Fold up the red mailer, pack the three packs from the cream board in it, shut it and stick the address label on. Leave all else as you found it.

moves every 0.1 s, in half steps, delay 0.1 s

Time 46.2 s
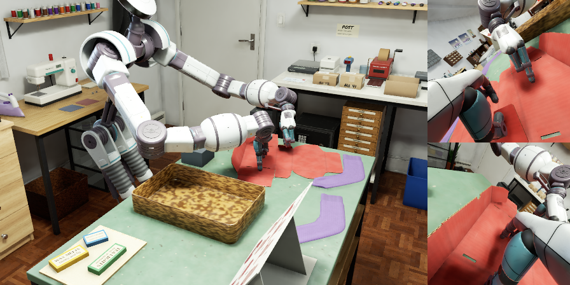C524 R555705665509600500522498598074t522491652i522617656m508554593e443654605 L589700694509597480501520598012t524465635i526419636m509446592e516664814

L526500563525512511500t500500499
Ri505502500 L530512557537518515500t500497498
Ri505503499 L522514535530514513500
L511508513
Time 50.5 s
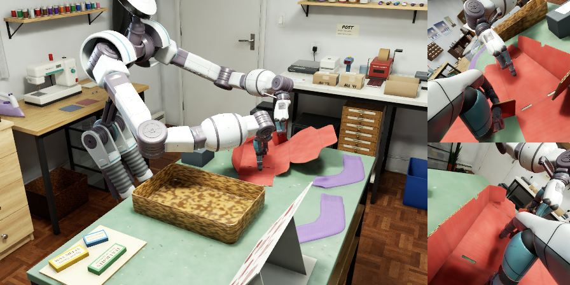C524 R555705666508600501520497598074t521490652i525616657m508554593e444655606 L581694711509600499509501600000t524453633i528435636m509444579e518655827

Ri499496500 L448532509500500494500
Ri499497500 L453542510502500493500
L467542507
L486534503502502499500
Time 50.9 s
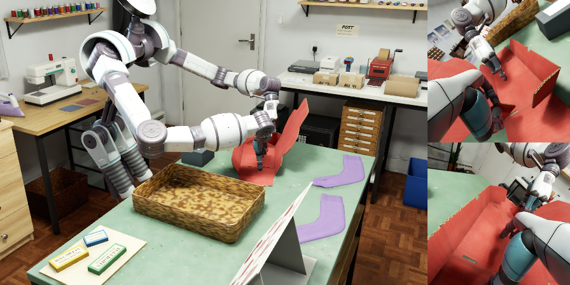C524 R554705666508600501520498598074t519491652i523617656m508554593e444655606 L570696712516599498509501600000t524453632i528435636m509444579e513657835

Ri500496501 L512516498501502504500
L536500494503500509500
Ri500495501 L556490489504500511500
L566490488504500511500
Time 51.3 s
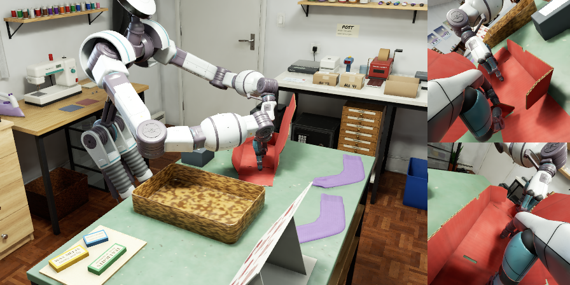C524 R554705666508600501519498598074t519491652i522617656m508554593e444655606 L569697712515599498510501600000t524453633i528435636m509444579e513658835

L556496489503500509500
Ri500496500 L533502493
hold
Ri499496500
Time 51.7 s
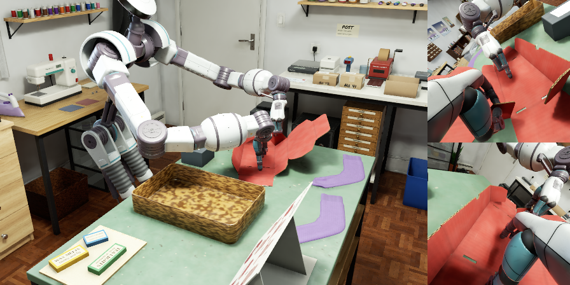C524 R554705666508600501519498598074t520491652i523618656m508554593e444655606 L578695711508600499510500600000t524453633i528436636m509444579e518655828

Ri499495501
L508504499500500500500
Ri499494501
Ri499493501
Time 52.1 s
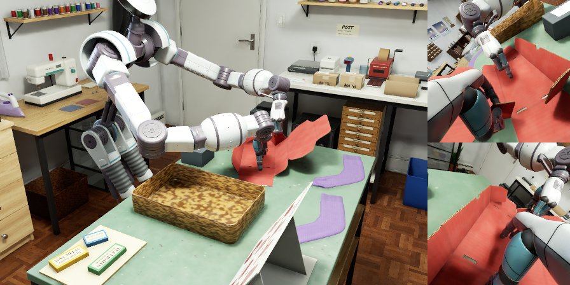C524 R554705666508600501519498598074t520491652i522618656m508554593e444655606 L578695711508600499509500600000t524453633i528436636m509444579e518655828

hold
L506504498
Ri499492501
hold
hold
Ri499491501
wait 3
Ri500491502
hold
hold
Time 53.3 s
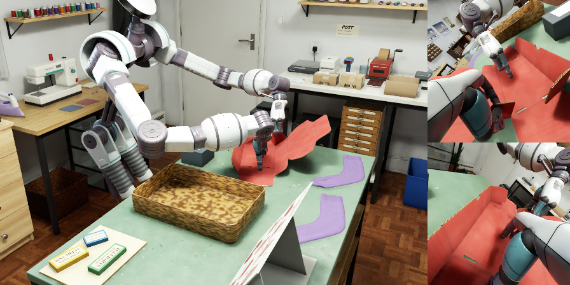C524 R554705666508600501519498598074t520491652i522617656m508554593e444655606 L578695711509600499509500600000t524453633i528436636m509444579e518656828

Ri500492501
Ri500493501
Ri499494501
hold
Ri499495500
Ri499496500
Ri499497500
hold
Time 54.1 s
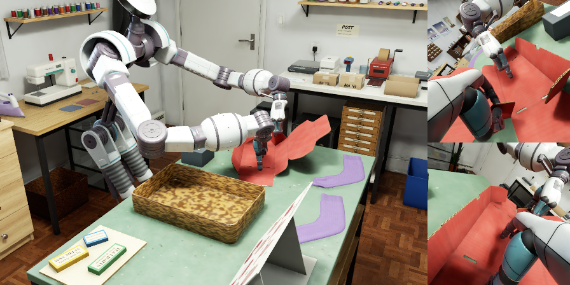C524 R554705666508600501519498598074t520491652i522617656m508554593e444655606 L578695711509600499509500600000t524453633i528436636m509444579e518656828

hold
hold
hold
hold
Ri500496501
hold
Ri500495501
Ri499496500
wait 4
Ri499495501
Ri500494501 Lt504484491i504517487
Ri500493501 L510504499501498497500t501494497i501507496
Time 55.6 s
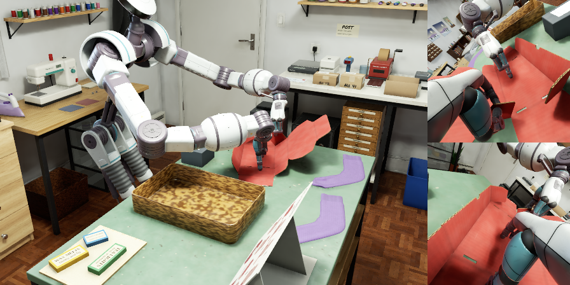C524 R554705666508600501519498598074t520491652i522618656m508554593e444655606 L578695711509600499509500600000t524453633i528436636m509444579e518656828

L513504500500496494500t500501500i500500501
L515502499499494492500i500499500
Ri500492502 L515500499500494494500t500501500i500499500
L515492499501496496500i500499500
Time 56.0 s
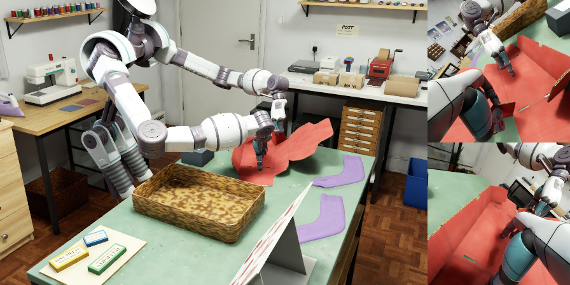C524 R554705666508600501519498598075t520491652i522617656m508554593e444655606 L580694711513599499506500600000t524455634i528434637m509444579e517656829

Ri500491501 L514486504t500502500i500498500
Ri499492501 L509480514500496500500t500507500i499492499m500501503
Ri499493501 L502480525497494503500t501510499i499488498m500502508
L490486550493490504500t500510499i498488499m500502509
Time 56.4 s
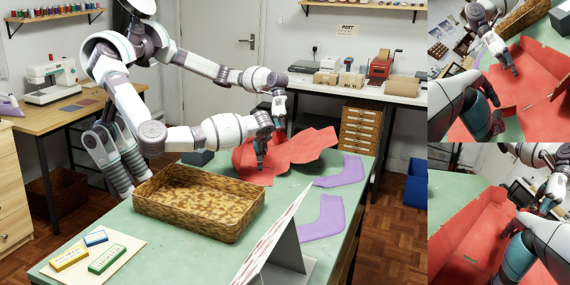C524 R554705666508600501519498598074t520491652i522617656m508554593e444655606 L581689713515599499503500600002t524460634i527429636m509445581e517654831

L477498575489484504500t500510500i498489500m500501509e457498597
Ri499494501 L468512598487480505500t500510500i499490500m500499506
L462526604489478504500t500511504i499490500
Ri500495500 L464542603492478501500t497509508i498490503m500499502
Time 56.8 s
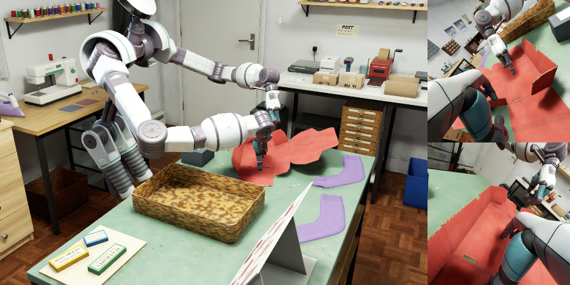C524 R554705666508600501519498598074t520491652i522617656m508554593e444655606 L574689730513599493492508599022t524473633i525414635m509446591e509653848

Ri500496500 L467556596496480499500t498505506
Ri500496500 L477570574498488501500t499502502
L487574547498494501500t501500498
Ri500495501 L499554522t502499497
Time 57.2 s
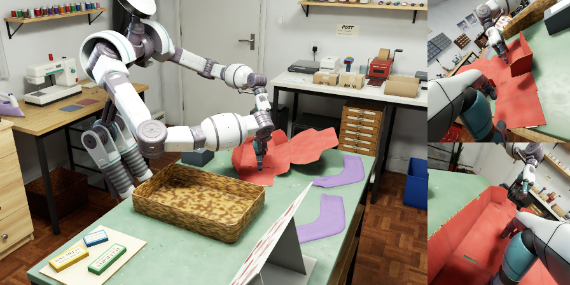C524 R554705666508600501519498598075t519491652i522617655m508554593e444655606 L567700748515598491480512597034t522480639i524406638m509445593e494652869

hold
Ri500494501 L508508497
Ri500493501
hold
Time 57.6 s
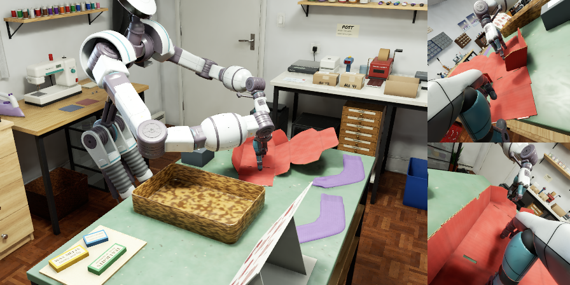C524 R554705666508600501519498598074t520491652i522618656m508554593e444655606 L566704749515598490479513597032t524478637i524406638m509445593e491653872

hold
Ri500492501
L508504497
Ri500491502
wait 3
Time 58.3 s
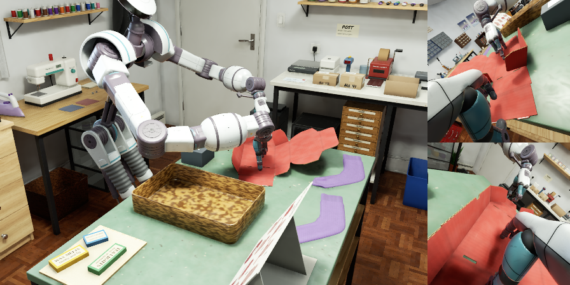C524 R554705666508600501519498598074t520491652i522617656m508554593e444655606 L566704749515598491479512597032t524478637i524406638m509445593e491653872

Ri500493501
hold
Ri499494501
hold
Ri499495500
Ri499496500
Ri500497500
hold
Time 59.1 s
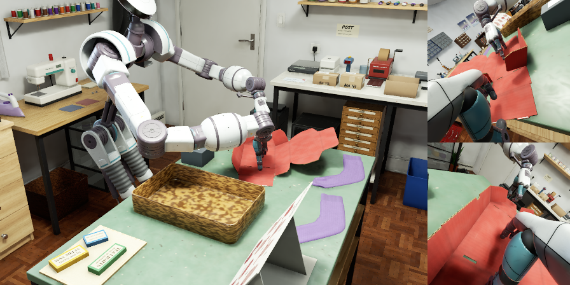C524 R554705666508600501519498598074t520491652i522618656m508554593e444655606 L566704749515598491479512597032t524478637i524406638m509445593e491653872

hold
Ri500496501
Ri500495501
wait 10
Ri499494501
hold
hold
hold
Ri500495501
hold
hold
hold
Ri499496500
hold
Ri499497500
Ri500496501
